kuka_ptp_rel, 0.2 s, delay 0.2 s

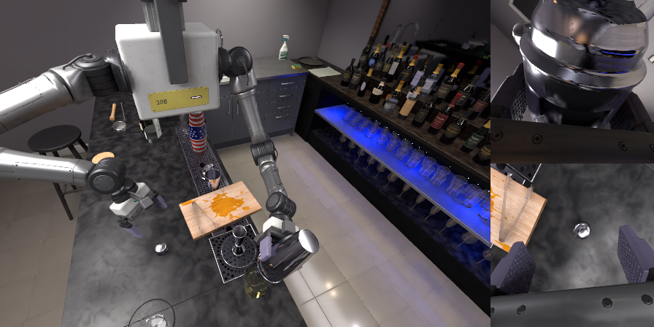R joints 85 58 -110 131 -122 51 -141, 413 -185 1180, 27 33 -90, 70 -71 -5, 94. L joints 23 12 -21 85 59 -17 -15, 670 112 1185, 86 -51 0, 46 79 -41, 83. Torso joints 611. Base. Camera 857 -103 1745, -67 33 -67, 40 91 5

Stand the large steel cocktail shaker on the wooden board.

R: PTP_REL {A1 0.02, A2 0.03, A3 -0.01, A4 -0.01, A5 0.03, A6 -0.01, A7 -0.05}
L: PTP_REL {A1 0.32, A2 0.25, A3 0.27, A4 -0.69, A5 2.43, A6 -0.07, A7 1.07}
L: GRIP(73.2)
